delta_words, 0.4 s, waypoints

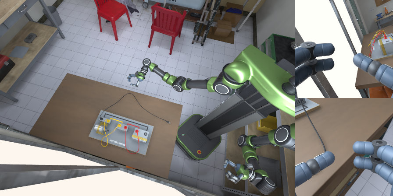R -115 1141 676, -83 39 -39, -46 -8 89, 24, tips 0 -21 129, 12 20 131, -12 20 131. L 492 939 -17, -98 -18 9, -1 50 87, 24, tips 0 21 129, 12 -20 131, -12 -20 131. Base. Camera 2095, 4 91 42, 100 -4 0

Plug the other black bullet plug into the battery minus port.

R right 1 away 1 tipaway 0 open 1t500501501i500500499m500500499 L right 1 up 1 away 1 tipaway 0 close 1t500500500i500500500m500500500 B531528470
